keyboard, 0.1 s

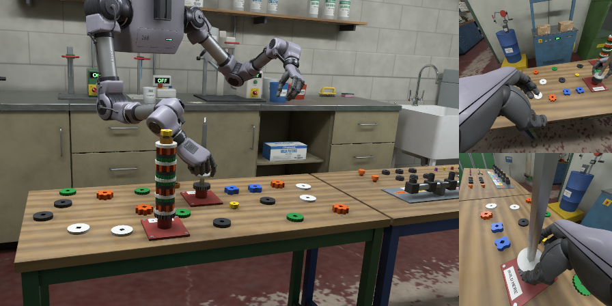R -65 400 1331, 16 89 43, 89 5 -44, 35, tips 15 10 125, 23 76 125, 5 44 67, -12 41 59, -27 39 54. L 228 171 1721, -40 89 -21, -55 -5 83, 45, tips 15 -17 124, 23 -77 125, 5 -77 125, -11 -40 66, -27 -38 59. Base. Camera 493, 1 24 97, 100 -6 0

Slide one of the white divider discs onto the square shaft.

R> f7 x15
